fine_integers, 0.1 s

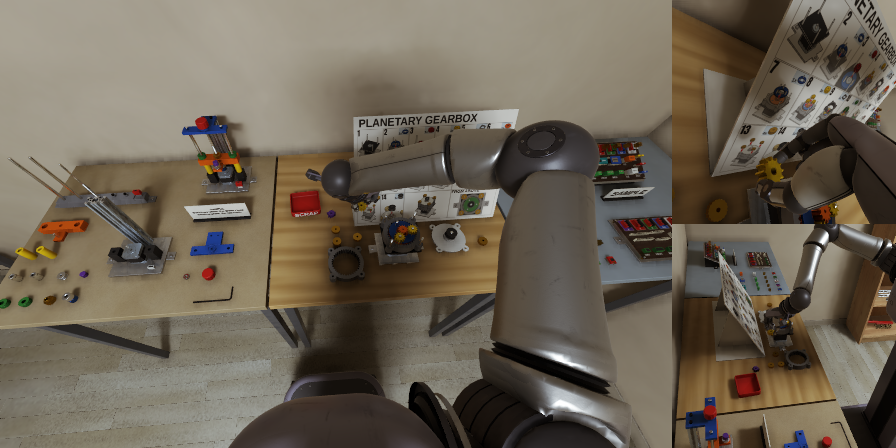R 534 -100 130, 1 1 -100, 65 -76 0, 12, tips 13 22 105, 13 55 105, 6 37 55, -8 35 49. Base. Camera 122 -6 669, 55 -4 -83, -7 -100 0
53390,-9953,12959,-29339,-10939,-213,1172,1268,2181,10453,1279,5530,10538,551,3698,5526,-832,3473,4909,0,0,0

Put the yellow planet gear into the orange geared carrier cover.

50803,-15712,14059,-29847,-9394,-145,0,1378,2866,10261,1376,4770,10356,541,3694,5602,-830,3476,4901,-2,-2,-5
